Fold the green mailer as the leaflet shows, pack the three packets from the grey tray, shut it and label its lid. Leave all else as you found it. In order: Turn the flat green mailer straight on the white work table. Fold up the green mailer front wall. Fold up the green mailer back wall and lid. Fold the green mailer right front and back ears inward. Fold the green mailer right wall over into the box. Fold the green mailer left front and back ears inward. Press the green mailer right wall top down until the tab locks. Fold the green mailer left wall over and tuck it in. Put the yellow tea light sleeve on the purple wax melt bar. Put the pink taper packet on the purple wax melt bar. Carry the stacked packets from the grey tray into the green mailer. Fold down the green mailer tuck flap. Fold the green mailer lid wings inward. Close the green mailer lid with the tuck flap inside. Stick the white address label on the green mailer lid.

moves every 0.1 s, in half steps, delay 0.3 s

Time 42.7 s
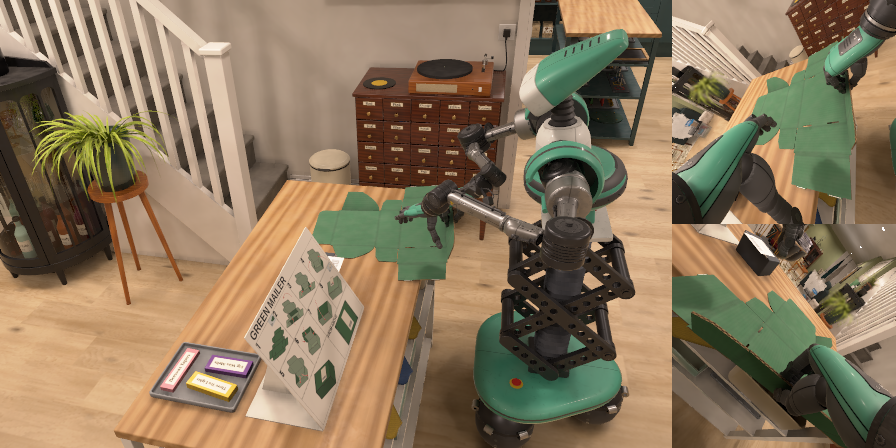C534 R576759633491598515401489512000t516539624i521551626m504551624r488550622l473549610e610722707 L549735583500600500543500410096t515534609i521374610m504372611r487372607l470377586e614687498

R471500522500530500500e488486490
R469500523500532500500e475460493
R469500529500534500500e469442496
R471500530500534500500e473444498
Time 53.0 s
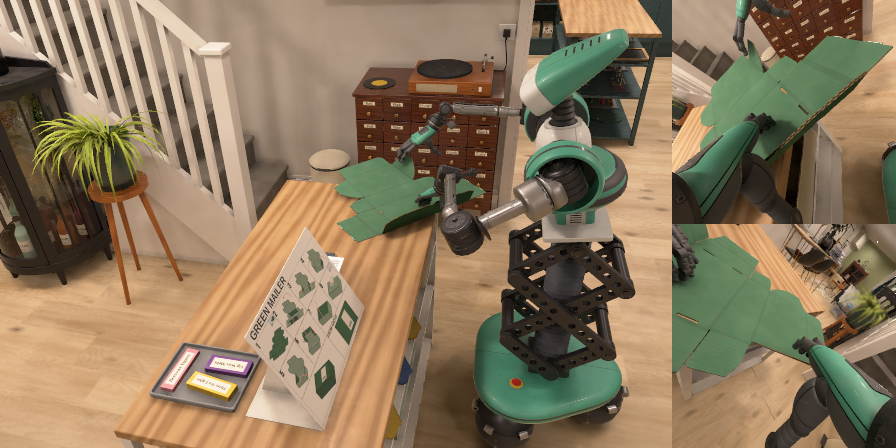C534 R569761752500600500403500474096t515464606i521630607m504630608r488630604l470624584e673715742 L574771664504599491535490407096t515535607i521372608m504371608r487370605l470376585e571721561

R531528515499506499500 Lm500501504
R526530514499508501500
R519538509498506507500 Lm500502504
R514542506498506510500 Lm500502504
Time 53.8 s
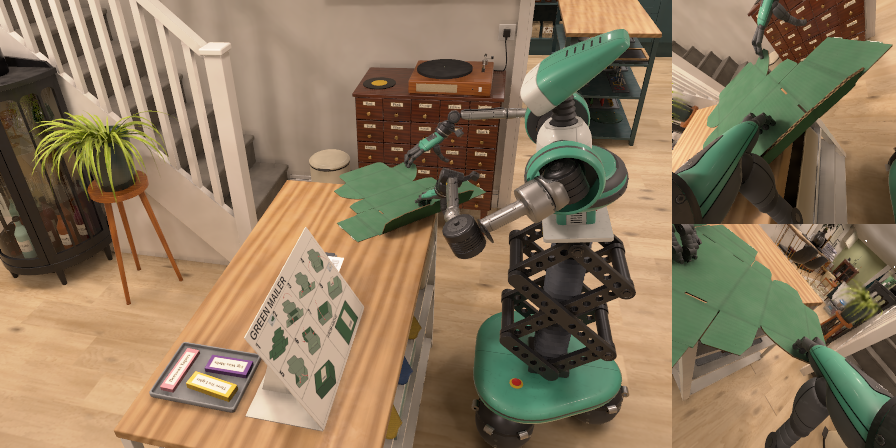C534 R577771755496600499402495479096t515464606i521630607m504631608r488631604l470624584e682714741 L574772664502600494536494407096t515536607i521371608m504370607r487370605l470376585e572722559

R494546497496504523500
R490544498495504524500
R487544498495502524500m500498501
R487536498496500520500 Lm501502504
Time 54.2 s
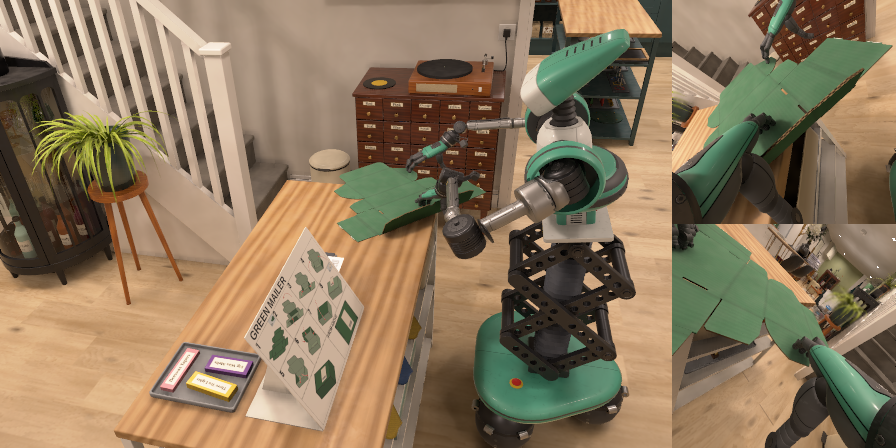C534 R577779755483599497403483484096t515464606i521630607m504631608r488631604l470624584e686722737 L574771664502600495536495407096t515536607i521371608m504370609r487370605l470376585e572722559

R492520500
R501494504500500503500m500501500
R514466512
R528454518500498503500i500499500
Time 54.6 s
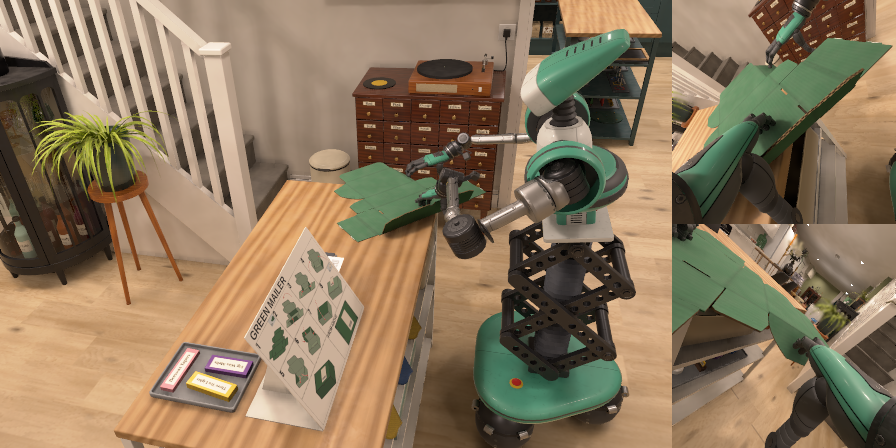C534 R575787754467594495407467485096t515464606i521631606m504629609r488631604l470624584e687734729 L574771664501600495536495407096t515536607i521371608m504370609r487370605l470376585e572722559

R540460523498496510500 Lm501502503
R552484523497496514500
R560508521497496517500e534526460
R558530509495496518500
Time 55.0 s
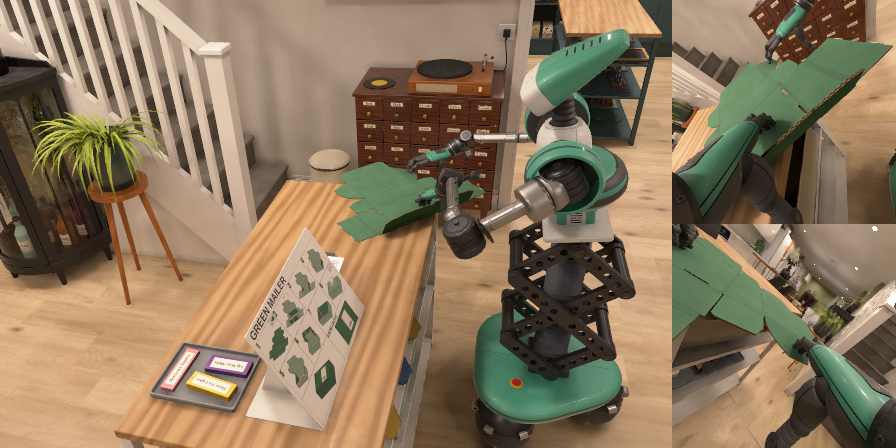C534 R577783755465594495408465485096t515464606i521630607m504630609r488631604l470624584e690732728 L574771664501600495536495407096t515535607i521371608m504370609r487370605l470376585e572722559

R546546493495496518500
R533556480495494518500 Lm501503503
R526560473496494520500
R516548477495496515500
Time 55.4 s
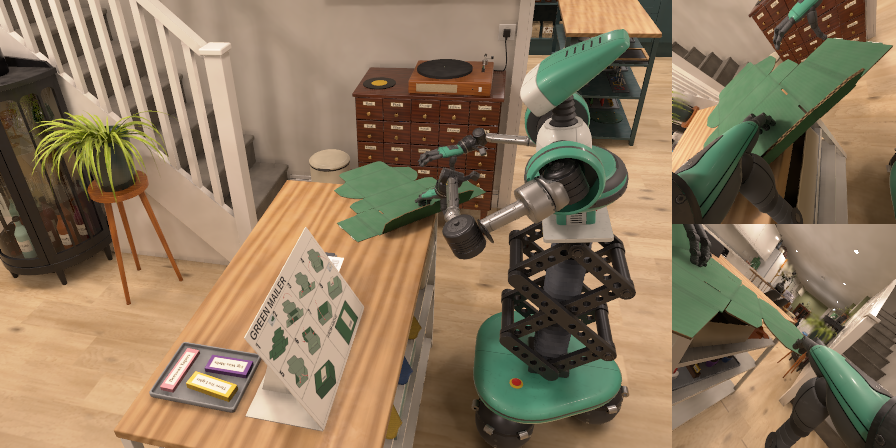C534 R589781758454588492413453483096t515464606i521629607m504630609r488631604l470624584e697737721 L574771664501600495536495407096t515535607i521371608m504370609r487370605l470376585e572722559

R506526489497498508500
hold
hold
R499502501
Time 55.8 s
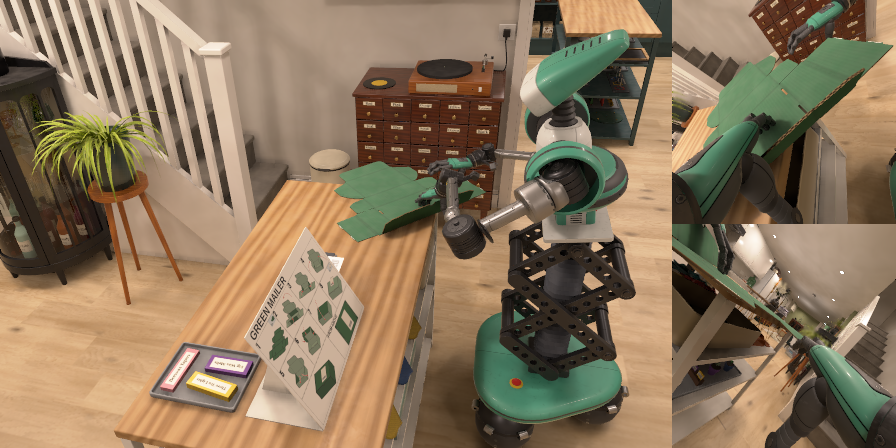C534 R595792753443581488421442482096t515464606i521629607m504630609r488631604l470624584e696746710 L574771664502600495536495407096t515535607i521371608m504370609r487370605l470376585e572722559

hold
hold
R497504503
R498504504
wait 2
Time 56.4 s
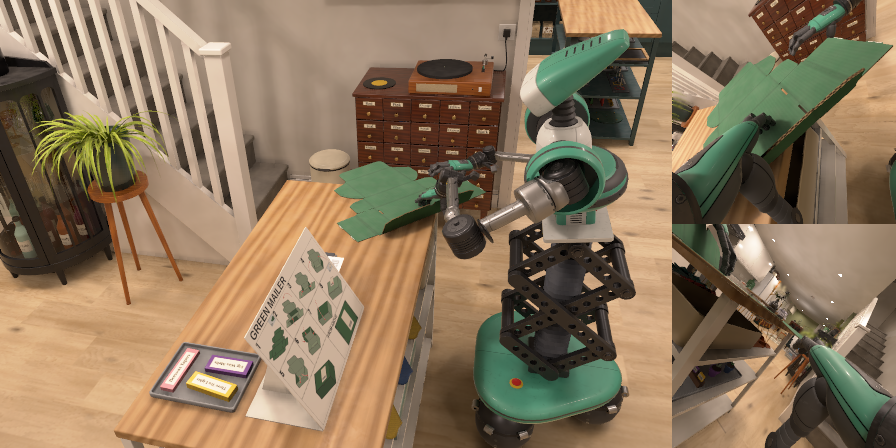C534 R595792753442581487421441482096t515464606i521629607m504630609r488631604l470624584e696747709 L574771664502600495536494407096t515535607i521371608m504370609r487370605l470376585e572722559

hold
R485520492495498513500
R472540482492494527500
R466552475490492534500
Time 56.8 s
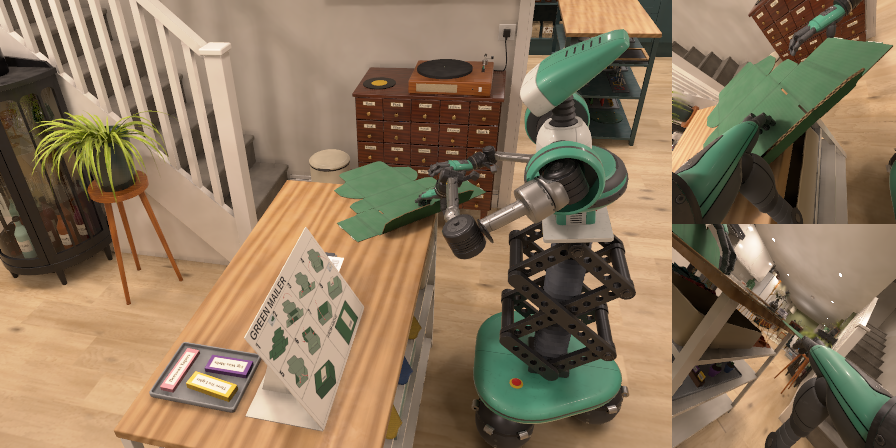C534 R595793753442581487421441482096t515464606i521629607m504630609r488631604l470624584e696747710 L574771664502600495536494407096t515535607i521371608m504370609r487370605l470376585e572722559

R463548472492492535500 Lm500503504
R449538466492490529500
R434528458494490522500
R424514453495490513500
